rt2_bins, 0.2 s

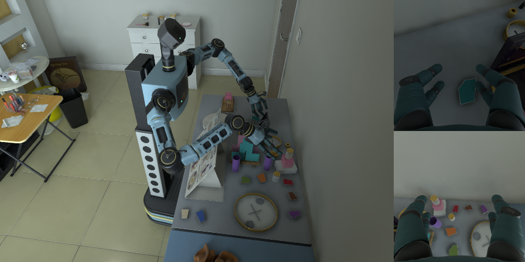R 608 -247 1085, 81 15 -57, 18 -98 0, 112, tips 19 -66 131, 19 66 131, -19 66 131, -19 -66 131. L 543 303 847, 56 -14 -82, -24 -97 0, 59, tips 19 37 131, 19 -38 131, -19 -37 132, -19 38 131. Base. Camera 517 -1145 1926, -21 72 -66, 97 25 -3

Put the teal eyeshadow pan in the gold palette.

0 128 128 128 128 128 128 0 128 128 128 128 128 128 128 128 128 128 128 128 116 122 123 127 126 138 142 128 126 128 128 131 128 128 129 128 128 125 128 128 128 128
